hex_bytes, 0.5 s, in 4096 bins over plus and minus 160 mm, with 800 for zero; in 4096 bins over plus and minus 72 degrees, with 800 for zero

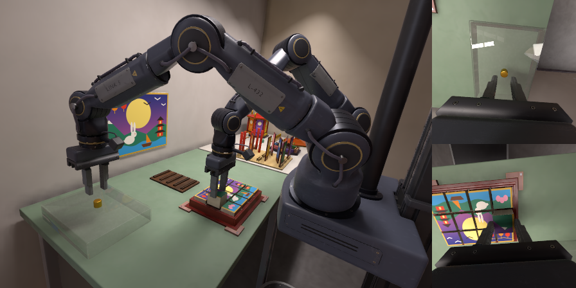R 38 321 599, 0 100 0, -52 0 -85, 45. L -299 300 518, 0 100 0, -53 0 -85, 29. Base. Camera 404, 3 27 96, 100 -10 0

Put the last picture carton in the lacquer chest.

8017FE90B8008008009C3800800800800800800BBA800800800
